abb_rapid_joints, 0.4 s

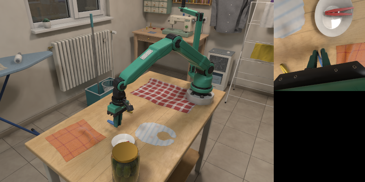R joints -24 50 71 53 68, 555 245 46, 9 4 -99, 69 72 9, 15. Camera 584 1046 673, -14 -87 -48, -99 15 0
MoveAbsJ [-23.8,50.0,71.2,53.0,67.9], vmax, fine, tool0;
g_MoveTo 15.2;

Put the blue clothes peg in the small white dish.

MoveAbsJ [-24.6,48.6,70.1,55.3,68.0], vmax, fine, tool0;
g_MoveTo 14.1;
